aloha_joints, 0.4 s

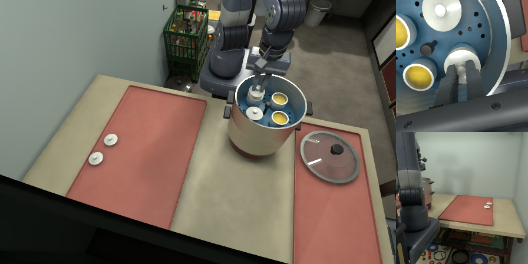R joints -27 1 105 -2 70 28, 339 134 251, 8 0 -100, 0 -100 0, 14. Torso joints 476. Base. Camera 835 60 738, -50 -12 -86, -25 97 1
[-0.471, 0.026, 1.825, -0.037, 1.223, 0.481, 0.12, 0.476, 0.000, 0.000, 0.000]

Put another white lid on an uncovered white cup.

[-0.474, 0.033, 1.849, -0.038, 1.191, 0.484, 0.00, 0.476, 0.000, 0.000, 0.000]
